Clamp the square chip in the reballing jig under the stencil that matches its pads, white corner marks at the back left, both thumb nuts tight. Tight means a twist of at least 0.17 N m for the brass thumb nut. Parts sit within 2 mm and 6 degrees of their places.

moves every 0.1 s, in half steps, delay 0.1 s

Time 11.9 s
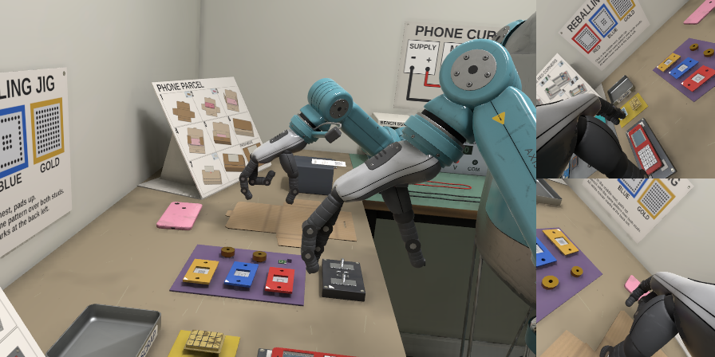C515 R505571480500600500400500498041t516507621i516583617m506544574e582553522 L530553377508600499600492497096t515512623i521394624m504394625e582551331

R511510454500448500500t501509488i501490494 L444420454e452414447
R509510455500438500500t501511494i501490499 L446420454e462404446
R511510454500434500500t501510498i501495500 L448422454e472404451
R511508454498432498500t500504499i501495500 L455434461e484416462
R511510454498432498500 L467454472e493436473
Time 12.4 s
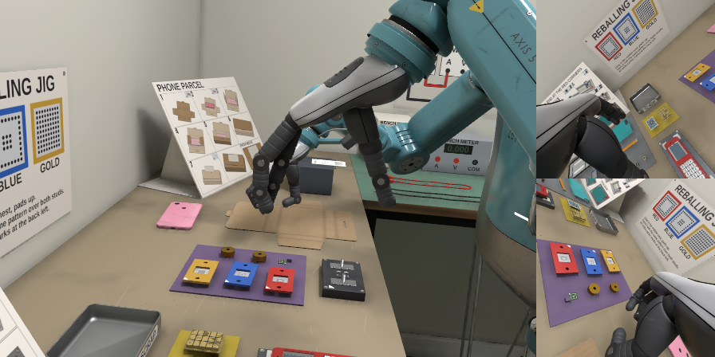C515 R508574468500600501414500449018t517523606i517569608m506544574e581551524 L516532365508600499600492497096t515512623i521394624m504394625e570528318

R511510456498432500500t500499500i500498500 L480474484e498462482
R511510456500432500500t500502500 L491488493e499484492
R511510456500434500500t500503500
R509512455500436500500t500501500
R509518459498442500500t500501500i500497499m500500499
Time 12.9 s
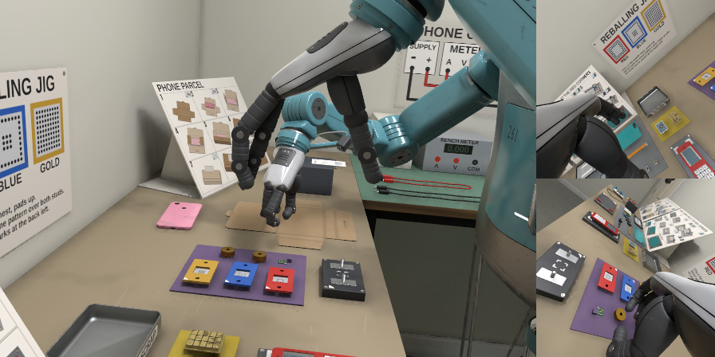C515 R511577456500600501459500409015t517525606i517567608m506544574e574547522 L512527362508600500600492497096t515512623i521394624m504394625e569518314

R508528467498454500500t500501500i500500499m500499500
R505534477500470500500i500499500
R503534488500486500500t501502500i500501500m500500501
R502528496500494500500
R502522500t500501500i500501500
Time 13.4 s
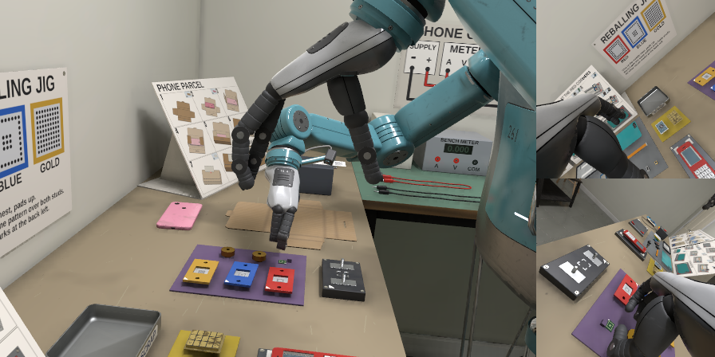C515 R512584450500600500488500401013t517527606i517566607m506543574e569546515 L512527362508600500600492497096t515512623i521394624m504394625e569518314

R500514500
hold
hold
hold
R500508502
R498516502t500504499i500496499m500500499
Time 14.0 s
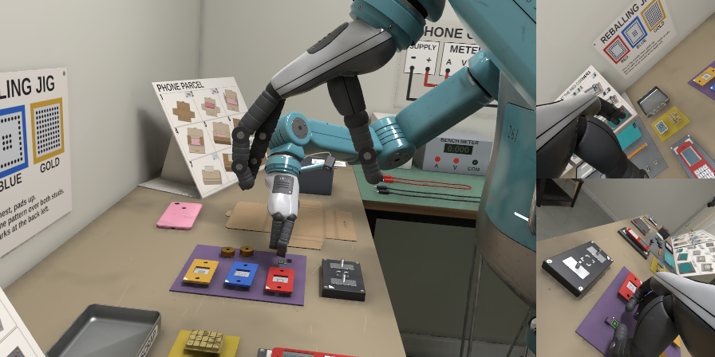C515 R512587450500600500489500401012t517528606i518567607m506544575e569547514 L512527362508600500600492497096t515512623i521394624m504394625e569519314

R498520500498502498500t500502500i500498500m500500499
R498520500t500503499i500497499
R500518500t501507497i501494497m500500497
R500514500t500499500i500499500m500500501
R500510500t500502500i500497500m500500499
